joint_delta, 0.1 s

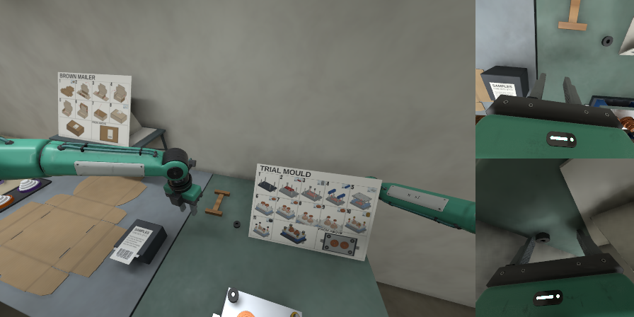R joints 78 66 -105 82 -51 37 115, 644 -423 19, 36 53 -77, -82 57 0, 88. L joints 106 42 -113 119 94 -74 -127, 493 170 156, 0 1 -100, -36 -93 -1, 37. Torso joints 632. Base. Camera 143 -2 638, 81 -1 -59, -1 -100 0

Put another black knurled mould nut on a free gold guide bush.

R503500497501494500505460 B500500500
